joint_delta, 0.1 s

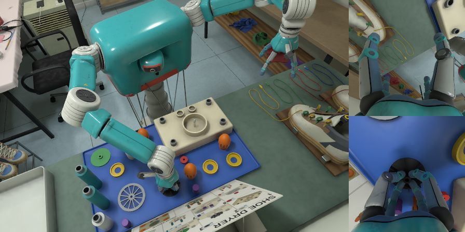R joints 101 42 -116 68 -60 61 109, 578 -241 822, 0 0 -100, -26 96 0, 15, tips 0 -14 124, 14 0 124, 0 15 123, -14 0 123. L joints 106 63 -77 77 -71 104 -52, 521 298 1085, 0 0 -100, 0 -100 0, 126, tips 0 73 123, 73 0 123, 0 -73 123, -73 0 123. Torso joints 366. Base. Camera 867 -316 1631, -54 26 -80, 54 84 -9

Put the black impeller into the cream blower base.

R500500500500500500500485t500509495i487500493m500488493r512500493
